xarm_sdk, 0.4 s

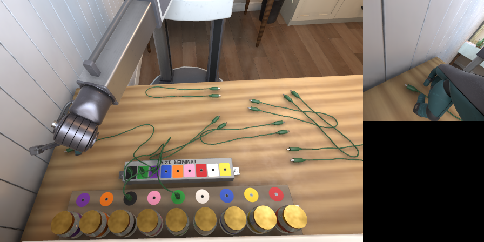R 722 -243 35, 15 -25 -96, -85 -52 0, 7, tips 18 29 104, 18 66 105, 6 36 86, -8 31 78, -18 32 70. Base. Camera 964 145 582, -55 -11 -83, -13 99 -5
arm.set_servo_cartesian([722.1, -243.2, 35.5, 179.8, -17.0, -58.5])
arm.set_gripper_position(67)
arm.move_thumb(17.7, 28.8, 104.4)
arm.move_index(17.8, 66.4, 105.5)
arm.move_middle(6.3, 35.9, 86.5)
arm.move_ring(-8.3, 31.5, 78.3)
arm.move_little(-18.1, 32.4, 70.4)
base.move(0.0, 0.0, 0.0)

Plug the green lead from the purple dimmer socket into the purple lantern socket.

arm.set_servo_cartesian([723.7, -252.4, 29.0, 180.3, -16.9, -57.5])
arm.set_gripper_position(71)
arm.move_thumb(17.6, 28.4, 104.1)
arm.move_index(17.8, 66.2, 105.5)
arm.move_middle(6.3, 36.0, 86.7)
arm.move_ring(-8.3, 31.4, 77.8)
arm.move_little(-18.0, 32.6, 70.9)
base.move(0.1, 0.0, 0.0)
